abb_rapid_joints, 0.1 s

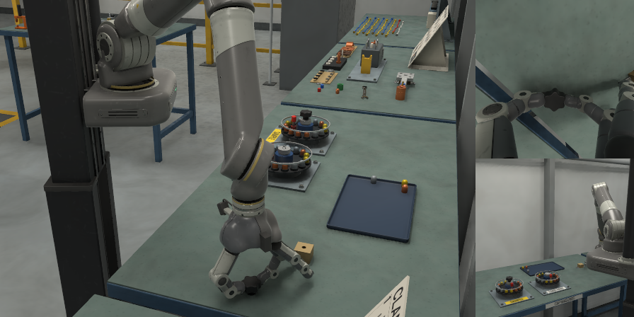R joints 45 52 -18 100 21 38 -122, 354 -471 15, 3 1 -100, 87 49 4, 29, tips 0 -27 157, 30 118 163, 0 24 158, -30 116 164. Torso joints 873. Base. Camera 316 -1314 666, 1 91 -41, 100 -2 0
MoveAbsJ [44.7,52.4,-18.3,99.6,21.4,38.3,-122.4], vmax, fine, tool0;
g_MoveTo 28.5;
Set_thumb [0.0,-27.4,157.0];
Set_index [30.3,118.0,162.6];
Set_middle [0.0,24.4,158.1];
Set_ring [-30.3,116.1,164.1];
Set_torso [872.5];
Set_base [0.0,0.0,0.0];

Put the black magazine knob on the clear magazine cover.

MoveAbsJ [44.4,51.1,-18.8,100.2,20.6,39.2,-122.2], vmax, fine, tool0;
g_MoveTo 13.9;
Set_thumb [0.0,-16.1,152.2];
Set_index [30.3,109.8,168.7];
Set_middle [0.0,5.6,150.1];
Set_ring [-30.3,108.2,169.5];
Set_base [0.0,0.1,0.0];
